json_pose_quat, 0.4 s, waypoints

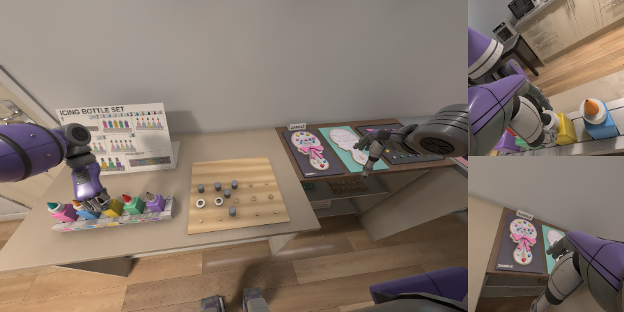R 332 -450 1062, 0 0 -100, 88 -48 0, 96, tips 15 -12 123, 21 106 124, 4 106 125, -13 107 122. L 380 383 940, 0 0 -100, 97 26 0, 28, tips 14 -23 124, 24 -67 125, 6 -66 125, -10 -43 56. Base. Camera 85 -12 1429, 65 -10 -75, -15 -99 0
{"right": {"position": [0.332, -0.450, 1.062], "rotation": [0.002, -0.861, -0.509, 0.000], "gripper": 0.096, "thumb": [0.015, -0.012, 0.123], "index": [0.021, 0.106, 0.124], "middle": [0.004, 0.106, 0.125], "ring": [-0.013, 0.107, 0.122]}, "left": {"position": [0.380, 0.383, 0.940], "rotation": [0.000, -0.609, -0.793, 0.002], "gripper": 0.028, "thumb": [0.014, -0.023, 0.124], "index": [0.024, -0.067, 0.125], "middle": [0.006, -0.066, 0.125], "ring": [-0.010, -0.043, 0.056]}, "base": [0.000, 0.000, 0.000]}

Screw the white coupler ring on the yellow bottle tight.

{"left": {"rotation": [-0.001, -0.371, -0.929, 0.001], "gripper": 0.039, "thumb": [0.015, -0.017, 0.124], "index": [0.024, -0.075, 0.125], "middle": [0.006, -0.073, 0.125], "ring": [-0.010, -0.042, 0.057]}}
